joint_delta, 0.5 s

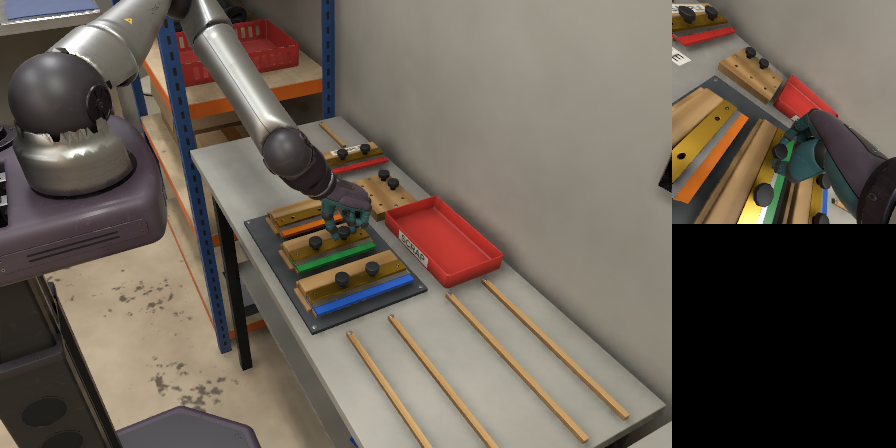R joints -49 82 -55 125 149 57 -102, 466 -8 905, 0 0 -100, 100 0 0, 13, tips 14 27 125, 15 64 125, 6 45 69, -10 42 62, -22 41 55. Torso joints 838. Base. Camera 76 -731 1552, 36 71 -61, 89 -46 0

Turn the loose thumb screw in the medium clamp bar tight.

R500499500500500499501497t484504500i516497500m500500499r500500500l500500500 B500500500
